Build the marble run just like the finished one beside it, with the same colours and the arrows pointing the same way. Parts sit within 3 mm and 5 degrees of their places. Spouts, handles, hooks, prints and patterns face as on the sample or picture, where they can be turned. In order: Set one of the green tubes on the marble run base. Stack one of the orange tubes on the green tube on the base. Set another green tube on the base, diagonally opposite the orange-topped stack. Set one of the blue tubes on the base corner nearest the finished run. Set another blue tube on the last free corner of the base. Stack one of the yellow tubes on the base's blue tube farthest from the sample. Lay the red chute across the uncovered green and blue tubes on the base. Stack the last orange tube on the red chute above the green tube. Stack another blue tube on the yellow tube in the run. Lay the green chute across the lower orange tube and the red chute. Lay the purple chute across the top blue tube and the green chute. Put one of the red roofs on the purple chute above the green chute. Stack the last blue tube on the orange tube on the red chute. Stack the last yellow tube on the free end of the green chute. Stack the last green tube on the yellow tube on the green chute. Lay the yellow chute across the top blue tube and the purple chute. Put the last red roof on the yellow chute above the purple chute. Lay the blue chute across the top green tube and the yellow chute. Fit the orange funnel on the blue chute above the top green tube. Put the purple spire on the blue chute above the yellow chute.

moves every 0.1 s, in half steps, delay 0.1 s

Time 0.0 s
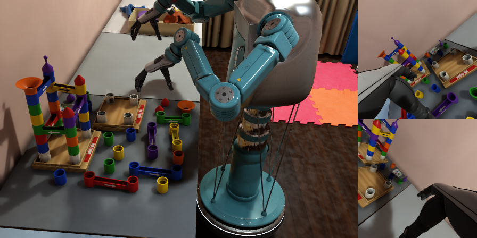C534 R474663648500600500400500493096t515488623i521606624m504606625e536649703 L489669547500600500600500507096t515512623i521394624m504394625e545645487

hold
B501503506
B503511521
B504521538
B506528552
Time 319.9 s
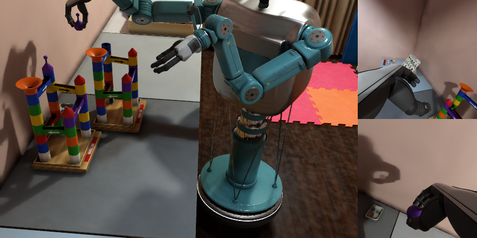C534 R408635608500600500405500532031t515522624i521568625m504569626e469631644 L493625510417554508513505599056t515489624i521418625m504418625e572664542

hold
Rt501511498i499495499m500493497
hold
hold
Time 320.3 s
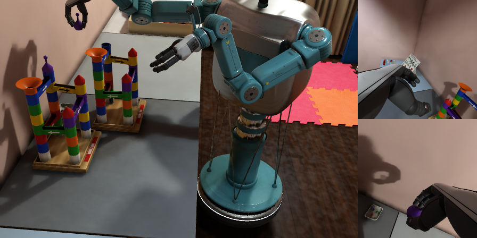C534 R408635609500600500405500532031t515522624i521568625m504569626e469631644 L493625510417555508513505599056t515489624i521418625m504418625e571664543

hold
R503500500
R515502496e501488526
R532508491e501478546
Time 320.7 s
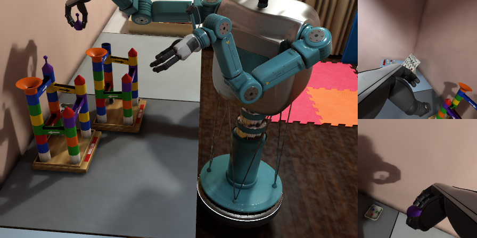C534 R408635609500600500405500532031t516522625i521568625m504568625e469631644 L493625511417555508513505599056t515489624i521418625m504418625e571664543

R550516490t499512498e502472557
R564524488t499514497i500493498e505474556
R575522494t500515496m501493497e510470560
R580520497t500516496i500492498e510472553
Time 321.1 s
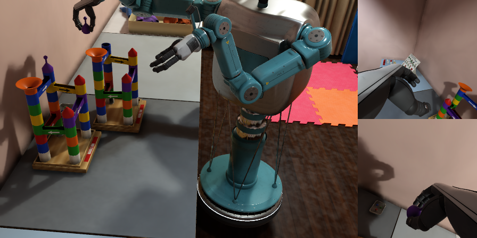C534 R418638606499600500405499532031t516522625i521568625m504568625e470626655 L493625510417555508513505599056t515489624i521418625m504418625e571664543

R570522500e510476543
R553524500m500492497e507490528
R533522500e506496519
R517520500
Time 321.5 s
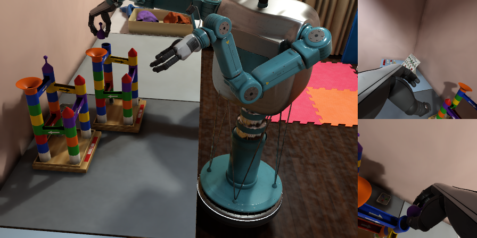C534 R432643606499600500405499532030t515522624i521568625m504568625e472622664 L493625511417555508513505599056t515489624i521418625m504418625e571664543

R507512498
Rt500513498i500494499m501493498
Rt500511498i500496499m501494498
hold
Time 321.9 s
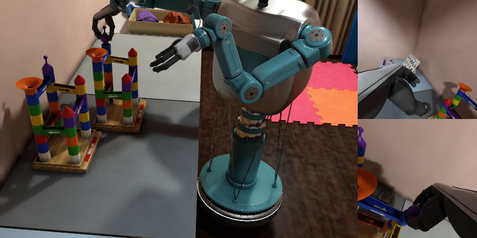C534 R434646606500600500405500532030t515522624i521568625m504568625e472622665 L493625511417555508513505599056t515489624i521418625m504418625e572664543

hold
hold
R500500500
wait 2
R500502503497498500500
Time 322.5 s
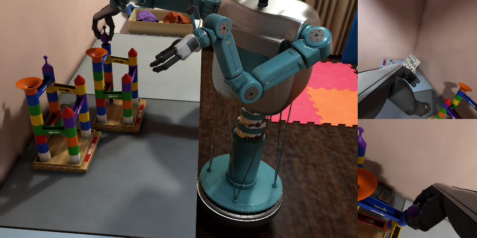C534 R434646606500600500405500532031t515522624i522568625m504568625e472622665 L493625511417555508513505599056t515489624i521418625m504418625e572664543

R501504506492500501500
R501510506493500500500
R500514503496500499500
R500518500
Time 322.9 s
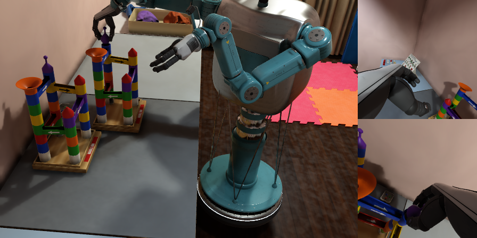C534 R434648607500600496405501532031t515522624i522568625m504568625e473623668 L493625511417555508513505599056t515489624i521418625m504418625e572664543

R500518500
hold
hold
R500502500
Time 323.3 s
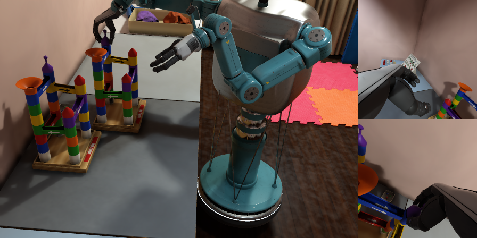C534 R434650607500600495405501532031t515522624i522568625m504568625e473624669 L493625511417555508513505599056t515489624i521418625m504418625e572664543

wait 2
R500506500t501519495i499491497m500491497
R500510500t502528492i499485496m500488496
R500516500t503532489i499482494m500487495
R500522500t503533489i499481494m501486495
R502524501
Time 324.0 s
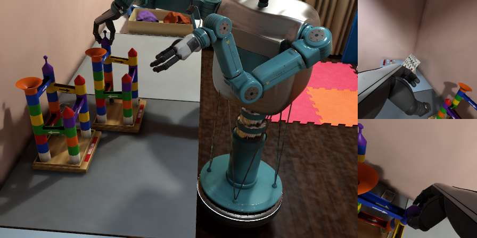C534 R434652607500600495405501532029t516523624i522567625m503568624e473624669 L493625511417554508513505599056t515489624i521418625m504418625e572664543

R502522501
hold
R500522500t502533488m500488497
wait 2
R499512502t501517496i499490498m501494499
R499502502t500499500i500499500m501499500
